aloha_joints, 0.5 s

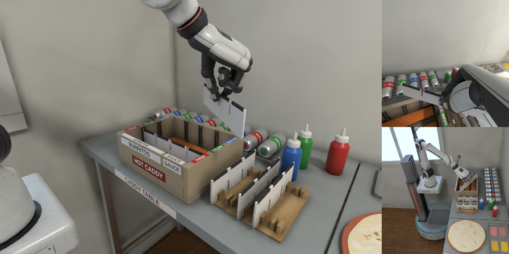R joints 33 -10 117 13 39 -11, 561 -206 1135, 25 27 -93, 77 -64 2, 0, tips 21 57 177, 23 78 178, 9 63 93, -14 59 83, -31 58 75. Torso joints 502. Base. Camera 96 -541 1263, 67 64 -36, 69 -73 -1
[0.568, -0.175, 2.035, 0.219, 0.685, -0.185, 0.00, 0.021, 0.057, 0.177, 0.023, 0.078, 0.178, 0.009, 0.063, 0.093, -0.014, 0.059, 0.083, -0.031, 0.058, 0.075, 0.502, 0.000, 0.000, 0.000]

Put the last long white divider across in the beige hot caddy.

[0.513, -0.136, 2.058, 0.486, 0.831, -0.711, 0.00, 0.022, 0.064, 0.175, 0.024, 0.071, 0.176, 0.009, 0.063, 0.092, -0.014, 0.059, 0.084, -0.030, 0.058, 0.075, 0.502, 0.000, 0.000, 0.000]
